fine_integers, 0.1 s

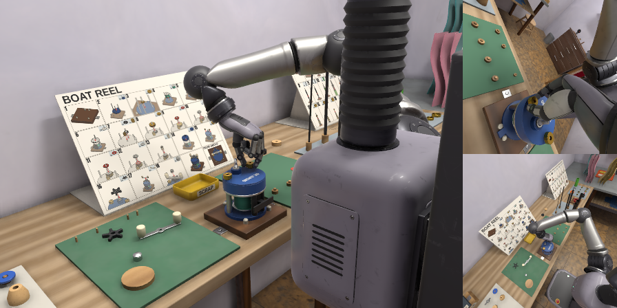R 400 -163 110, -1 1 -100, -90 -43 1, 6, tips 14 27 104, 13 51 105, 6 38 53, -9 36 47. Base. Camera -158 409 429, 69 -64 -35, -69 -72 -5
39989,-16267,10986,-26571,16750,205,570,1411,2651,10434,1342,5144,10518,565,3818,5280,-868,3569,4669,0,0,0

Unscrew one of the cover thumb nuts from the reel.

39973,-16284,11012,-26629,16750,92,0,1341,2688,10381,1317,5057,10473,562,3768,5345,-865,3534,4742,-4,-5,-2
